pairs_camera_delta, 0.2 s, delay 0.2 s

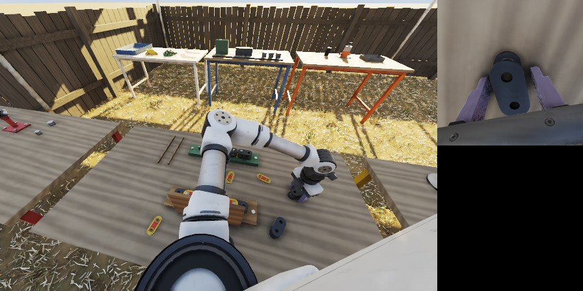R 345 209 643, 1 70 71, 24 69 -69, 56. Base. Camera 618, 0 -71 -71

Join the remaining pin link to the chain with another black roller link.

position x=+0 y=+0 z=+0 rotation rx=-0.2 ry=-0.2 rz=-0.2 grip=-31 | base forward=+0 left=+0 turn_left=+0.0
